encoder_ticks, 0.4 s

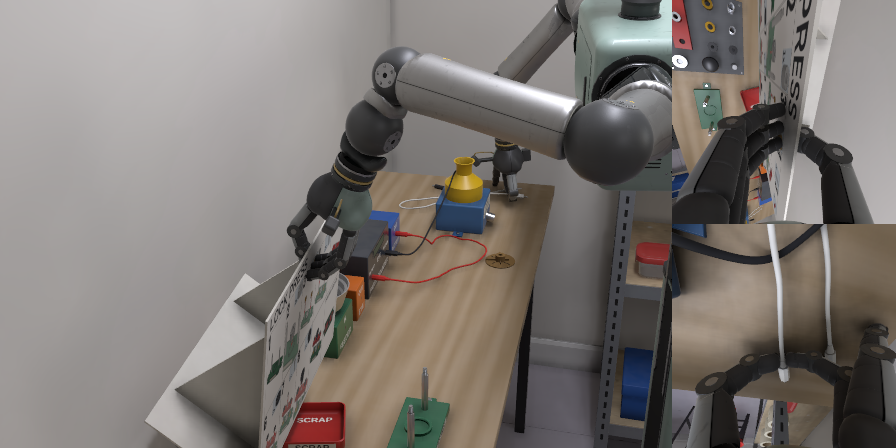R joints 72 91 -125 84 -42 3 166, 214 -664 8, -10 -3 -99, 16 -99 2, 3, tips 0 -13 128, 23 93 137, 0 8 130, -23 94 137. L joints 138 73 -125 110 -74 5 -61, 550 418 399, 41 -5 -91, 90 -11 41, 0, tips 0 9 144, 23 -7 146, 0 -7 146, -23 -7 146. Torso joints 847. Base. Camera 336 1607 1056, 13 -89 -44, -99 -13 -4
2864,3087,621,3005,1572,2079,3933,3,0,-13,128,23,93,137,0,8,130,-23,94,137,3620,2876,620,3302,1204,2100,1358,0,0,9,144,23,-7,146,0,-7,146,-23,-7,146,847,0,0,2048

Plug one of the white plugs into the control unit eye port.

2879,3117,650,3025,1528,2069,3915,0,0,-11,128,23,95,136,0,5,129,-23,90,139,3621,2879,621,3304,1205,2098,1358,0,0,-15,129,23,5,140,0,5,141,-23,5,140,847,0,0,2048
